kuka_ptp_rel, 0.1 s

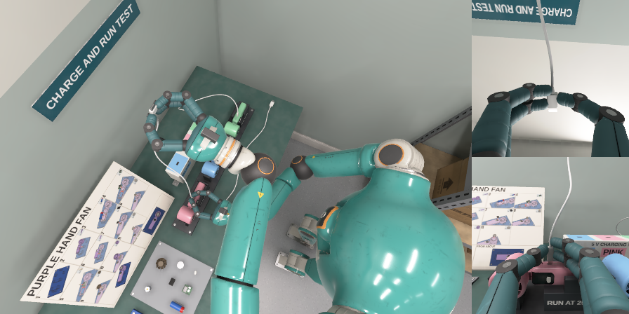R joints 63 6 -62 86 127 79 -11, 585 94 114, 100 0 6, -1 -100 7, 3, tips 0 -11 145, 12 8 147, -12 10 147. L joints 144 52 -91 103 17 -79 9, 627 32 599, 96 0 29, 1 100 0, 8, tips 0 17 129, 12 -6 130, -12 -10 131. Torso joints 427. Base. Camera 381 189 1012, 15 -31 -94, -90 -44 1

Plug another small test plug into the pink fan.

R: PTP_REL {A1 -0.02, A2 0.00, A3 -0.03, A4 -0.19, A5 -0.04, A6 -0.09, A7 0.18}
R: GRIP(0.0)
L: GRIP(0.0)
